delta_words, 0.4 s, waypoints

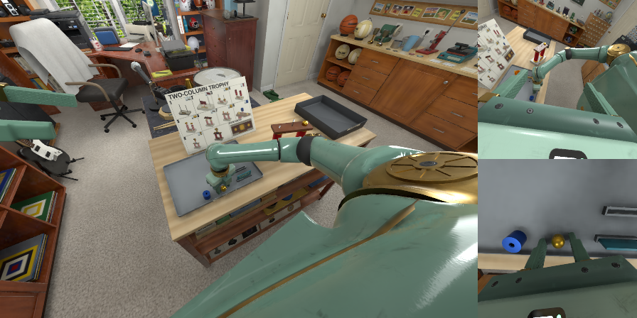R -68 600 356, 0 100 0, 71 0 70, 44. L -268 131 203, 85 37 39, 47 -15 -87, 110. Camera 619, 0 76 65, 100 0 0

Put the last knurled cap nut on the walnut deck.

R right 1 away 1 tipaway 0 close 44 L right 0
